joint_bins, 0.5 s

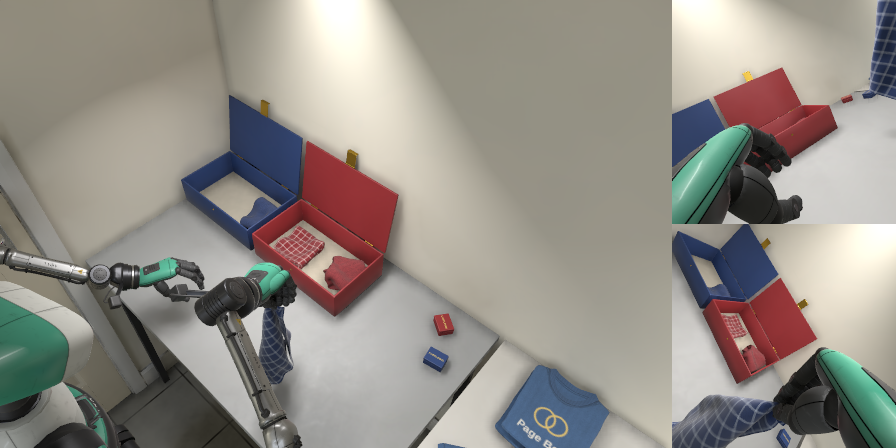R joints 116 55 -77 122 77 -78 38, 480 -115 361, 23 -9 -97, 87 48 16, 0, tips 13 41 125, 17 52 126, 4 48 126, -12 47 122, -27 49 109. L joints 3 95 -26 132 -41 -14 134, 460 205 118, 39 -42 -82, -82 24 -52, 36, tips 15 -21 124, 21 -72 126, 4 -73 125, -13 -73 122, -28 -75 109. Torso joints 226. Base. Camera 136 -615 1205, 50 47 -73, 68 -73 -1

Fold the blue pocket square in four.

137 103 115 117 103 103 123 0 128 128 128 128 128 128 128 128 128 128 128 128 128 128 128 157 93 116 120 255 144 26 96 128 128 128 128 128 128 128 128 128 128 128 128 128 128 128 128 128 128 128
